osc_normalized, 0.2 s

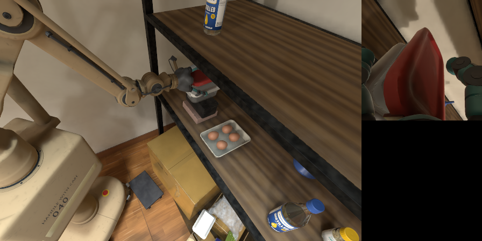R 541 538 233, 68 70 -20, 70 -55 46, 114, tips 0 -77 119, 42 24 123, -66 38 120. Camera 628 -85 680, -16 62 -77, 96 28 3

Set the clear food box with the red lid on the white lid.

[-0.072, -0.075, 0.014, 0.000, 0.000, 0.000, -0.77, 0.000, 0.000, 0.000, 0.010, 0.006, -0.011, 0.000, 0.000, 0.000]
